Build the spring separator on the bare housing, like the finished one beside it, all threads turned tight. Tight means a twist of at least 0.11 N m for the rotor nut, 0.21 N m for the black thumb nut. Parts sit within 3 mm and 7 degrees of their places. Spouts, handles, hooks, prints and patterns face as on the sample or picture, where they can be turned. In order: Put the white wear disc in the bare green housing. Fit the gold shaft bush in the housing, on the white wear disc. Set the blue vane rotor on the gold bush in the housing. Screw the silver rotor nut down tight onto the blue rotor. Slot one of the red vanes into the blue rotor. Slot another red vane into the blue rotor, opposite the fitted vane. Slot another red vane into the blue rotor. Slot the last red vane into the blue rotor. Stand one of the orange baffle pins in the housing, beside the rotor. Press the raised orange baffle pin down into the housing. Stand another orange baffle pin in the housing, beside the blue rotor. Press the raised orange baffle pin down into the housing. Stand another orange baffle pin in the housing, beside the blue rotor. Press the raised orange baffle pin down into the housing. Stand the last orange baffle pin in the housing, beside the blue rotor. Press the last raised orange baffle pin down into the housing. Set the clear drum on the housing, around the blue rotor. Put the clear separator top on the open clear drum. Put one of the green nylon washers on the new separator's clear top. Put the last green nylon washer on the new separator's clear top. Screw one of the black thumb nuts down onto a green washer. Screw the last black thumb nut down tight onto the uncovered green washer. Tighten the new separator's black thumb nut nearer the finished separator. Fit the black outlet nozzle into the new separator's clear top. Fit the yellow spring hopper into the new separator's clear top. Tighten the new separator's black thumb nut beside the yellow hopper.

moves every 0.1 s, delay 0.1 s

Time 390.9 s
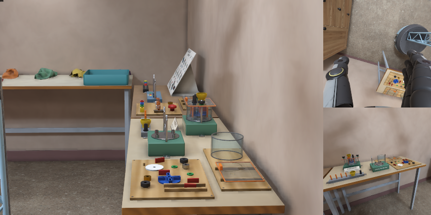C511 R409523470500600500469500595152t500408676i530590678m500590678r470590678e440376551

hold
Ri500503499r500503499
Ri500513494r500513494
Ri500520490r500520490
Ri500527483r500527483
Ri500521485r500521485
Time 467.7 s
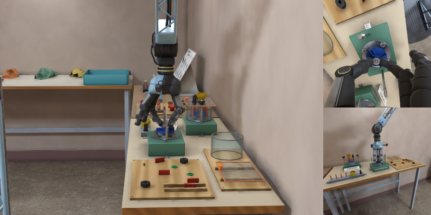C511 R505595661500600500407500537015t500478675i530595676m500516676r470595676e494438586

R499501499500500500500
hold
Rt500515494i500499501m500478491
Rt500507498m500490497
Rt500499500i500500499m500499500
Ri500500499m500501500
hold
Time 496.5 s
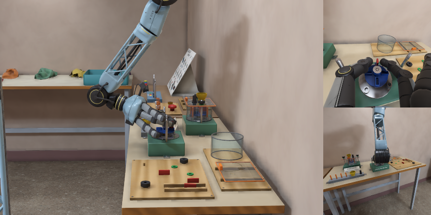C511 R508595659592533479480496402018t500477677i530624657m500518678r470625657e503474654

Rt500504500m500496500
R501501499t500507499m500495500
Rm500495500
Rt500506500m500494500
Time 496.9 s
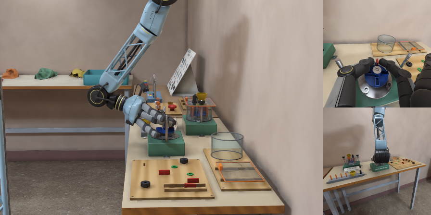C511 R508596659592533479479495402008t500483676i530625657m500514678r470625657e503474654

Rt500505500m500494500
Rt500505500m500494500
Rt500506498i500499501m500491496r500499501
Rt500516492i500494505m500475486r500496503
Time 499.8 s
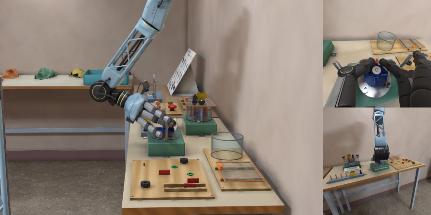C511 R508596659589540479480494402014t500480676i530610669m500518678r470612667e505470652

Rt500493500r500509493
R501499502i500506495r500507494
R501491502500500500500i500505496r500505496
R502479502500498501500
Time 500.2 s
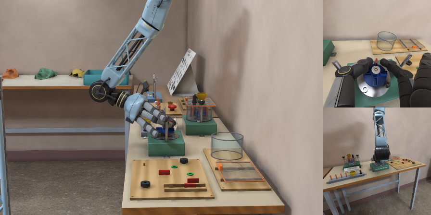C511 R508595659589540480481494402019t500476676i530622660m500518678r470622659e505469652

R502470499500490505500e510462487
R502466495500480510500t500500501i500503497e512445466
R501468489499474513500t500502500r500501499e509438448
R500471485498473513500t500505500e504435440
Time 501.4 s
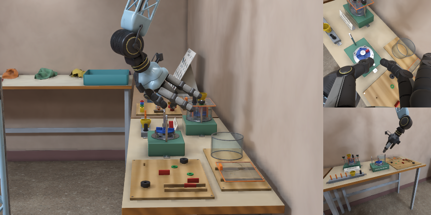C511 R506575637538581544584490446015t500479676i530622659m500518678r470625657e506409630

R499511467483464508500e502496531
R499512468482465505500e503502536
R499513469482465503500e503508537
R498513470482465501500e503513538
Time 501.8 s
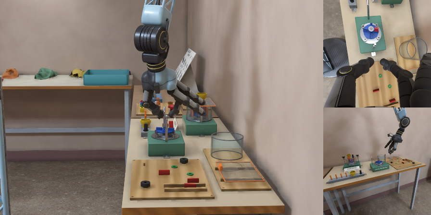C511 R505581624511593536599489496015t500479676i530622659m500518678r470625657e508409643

R498513469482465499500e503516541
R497514470482465496500e502519538
R496514471483466494500e501521535
R495514472484468493500e500529539
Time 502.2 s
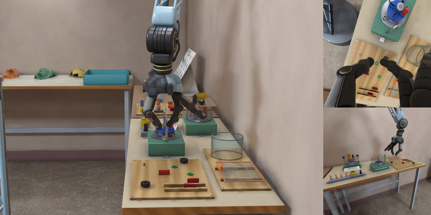C511 R503587611503599516588490546015t500479676i530622659m500518678r470625657e509417656

R496512473486469492500e498538543
R496513475488470491500e497543539
R496514475489471489500
R496514474490471488500
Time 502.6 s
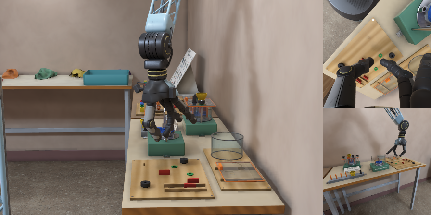C511 R501592600511599503560491580015t500479676i530622659m500518678r470625657e508433671

R496516474491470487500e492560521
R496518474492469485500e490567513
R496520475494469484500e488571501
R496523476495470484500
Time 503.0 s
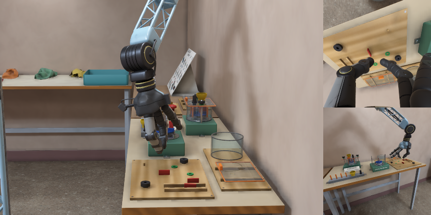C511 R500599590529596502519493598015t500479676i530622659m500518678r470625657e504459675

R497523482497475486500
R498522489499482490500
R499515495500490494500
R499507498500496497500
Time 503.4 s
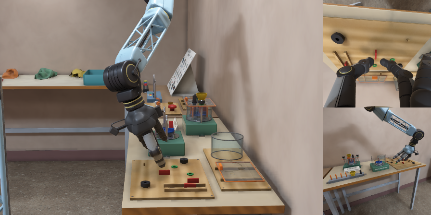C511 R499608585541591509491494599015t500479676i530622659m500518678r470625657e500477669

hold
hold
R500507500
R501514500
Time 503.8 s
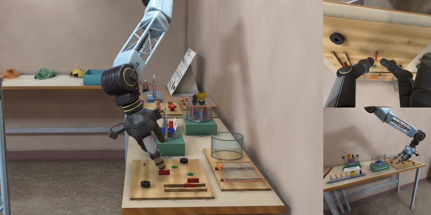C511 R499609585542590510490494599015t500479676i530622659m500518678r470625657e500478668

R500515499
R500511500
R500506500
hold
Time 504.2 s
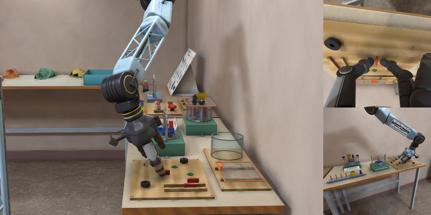C511 R499614585542590509490494599015t500480676i530622659m500518678r470625657e499481667

hold
Rt500503500i500503497m500497500
Rt500505500m500495500
R500501501m500495500
Rt500505500i500503497m500495500
Rt500505500m500495500
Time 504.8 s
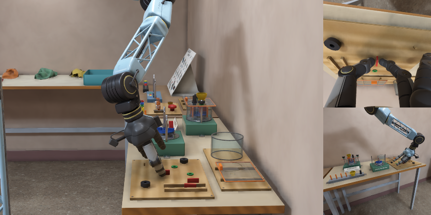C511 R499614585542590509490495599007t500484676i530621660m500514678r470625657e499481667

Rt500505500m500495500
Rt500501500m500499500
Rt500503498i500502498m500494497r500497502
Rt500504498i500498502m500492496r500493506
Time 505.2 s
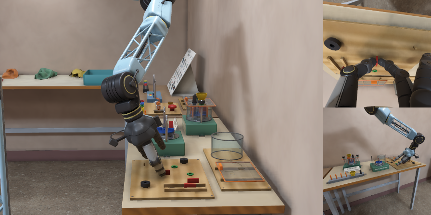C511 R499614585542590509490495599002t500486676i530621661m500512679r470625657e499481667

Ri500495504r500493506
Rt500505498i500494504r500492506
Ri500495504r500492506
Ri500493504r500492506
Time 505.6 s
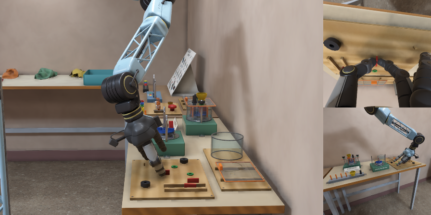C511 R499614585542590509490494599001t500486676i530614666m500510678r470615664e499481667

Ri500493504r500492505
Ri500495503r500492505
R500497500500501500500t500511496i500495503m500483493r500496502
R500490500t500520491m500470484r500497501
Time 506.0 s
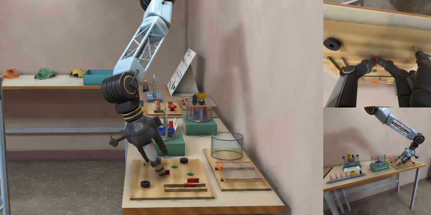C511 R499614585542590509490494599001t500486675i530608670m500510678r470606671e499481667

R500484504500505503500t500523488i500495503m500466480r500495502
R500481510501511507500t500518491i500494503m500473485r500492504
R501481517503519512500t500513494i500493503m500479490r500493504e511456519
R500481522504525517500t500515493i500494503m500475487r500494503e512445517
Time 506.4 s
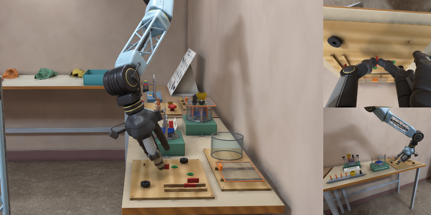C511 R499608587537593506501493600000t500488675i530601674m500510678r470599674e502469672

R500482524505528519500t500519491i500495502m500469483e512440509
R500484523506527518500t500522489m500466480
R501486521506526517500t500524487m500462476
R501487520506525516500t500526486m500461475
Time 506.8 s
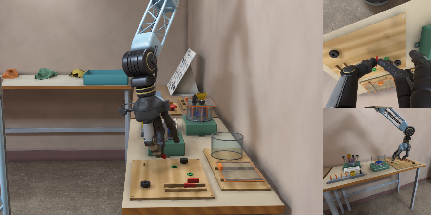C511 R498601597515599503540491591000t500488675i530595676m500509678r470595676e507446673

R501488518506523515500
R500488518506522514500
R500488518507523513500e504468475
R500488519508524512500e502476478
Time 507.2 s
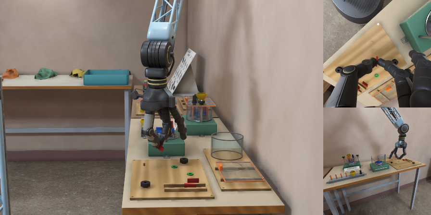C511 R498596605498600509569495572000t500488675i530594676m500509678r470595676e509431664

R500489518508525512500
R499488521509528512500
R500484525511532511500
R498485527512535510500
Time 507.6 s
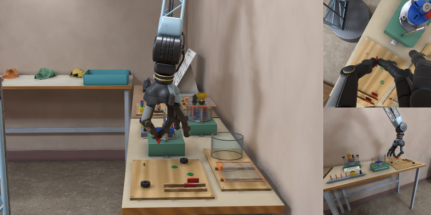C511 R498591614489597524591501541000t500488675i530594676m500509678r470595676e509425658

R498485527512536509500
R498484528512536506500
R496484528511536503500
R495484528511537500500
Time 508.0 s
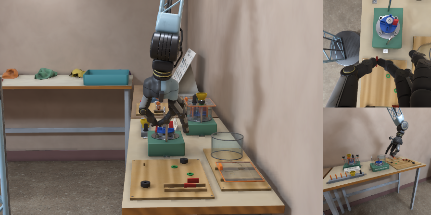C511 R498584626496590543599508491000t500488675i530594676m500509678r470595676e509418649

R495484528510537498500e498484472
R496485528509536495500e498489475
R496487529507534493500e499494481
R495490528506532492500e498501474
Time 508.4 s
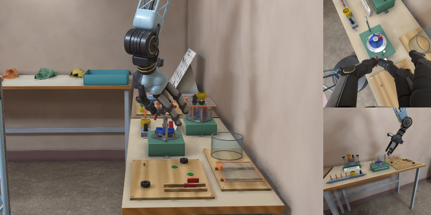C511 R497578638524584549582509444000t500488675i530594676m500509678r470595676e508413639

R496491527505531490500
R496494526504530489500
R495499527502528488500e503534488
R495504527501528488500e503546490
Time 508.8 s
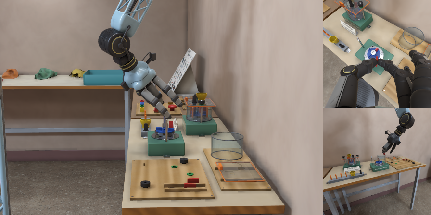C511 R496574649554575537552504414000t500488675i530594676m500509678r470595676e509419633

R496509524501527487500e504558506
R497514520500526486500e504565534
R497519519499525485500e500571542
R498523517498526484500e495571547
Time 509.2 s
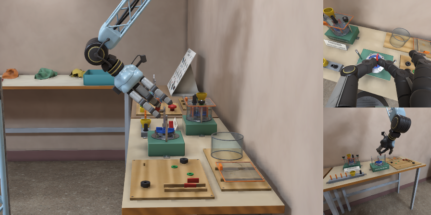C511 R495578658576564512516499401000t500488675i530594676m500509678r470595676e510443642

R498526511497527484500e489569550
R498527508496525485500e486560551
R498525506496519488500e486547537
R499519504498511492500e489533518
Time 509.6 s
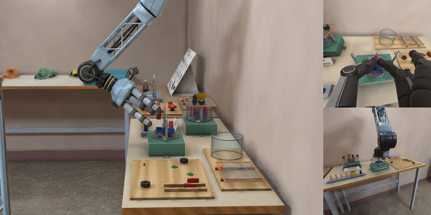C511 R495588661586547480480495402000t500488675i530594676m500509678r470595676e505466660

R499510500499505497500t500524488m500463477r500499501
Rt500518491i500497501m500470483r500497502
Rt500513494i500495502m500477489r500494502
Rt500511495i500497501m500481491r500497501
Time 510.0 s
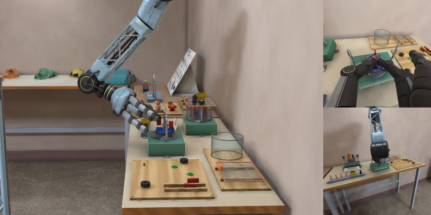C511 R495591661587542473473495404000t500488675i530593677m500510678r470593677e504470661

R500501500500499500500i500501500r500501500
R501504500500498499500r500503499
R501507500500498499500
R500508500
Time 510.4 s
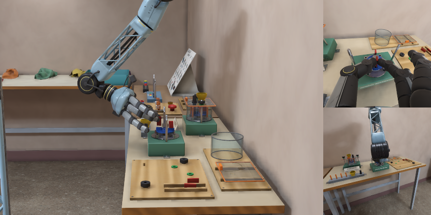C511 R495592662587542475475495403000t500487675i530593677m500510678r470593677e503472662

R500507500500499500500
Ri500501500r500501499
R500502500t500513494m500479489
Rt500516493m500475487r500502499
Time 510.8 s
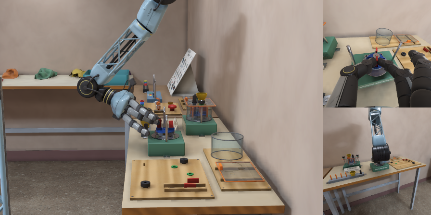C511 R495594662588541476476495403000t500488675i530594677m500510678r470593677e503473662

Rt500518491m500471484
R500502499t500522489m500466480
R500505500t500524487m500462476
R500507500t500525486m500461474
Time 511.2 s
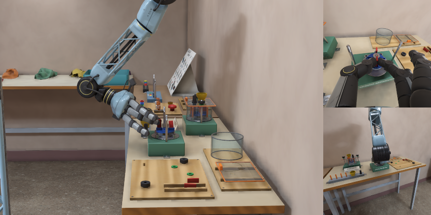C511 R495595662588541476476495403000t500488675i530594677m500509678r470595676e503474662

R501508500m500461475
R501507499
R501506500
R501504500
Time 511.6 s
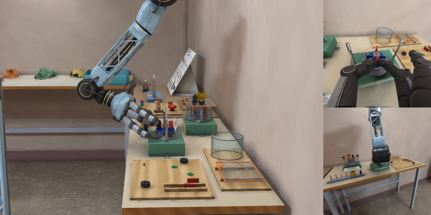C511 R495596662588541476476495403000t500489674i530594677m500510677r470595676e502475662

R501500500
R501499500
R501499500
hold
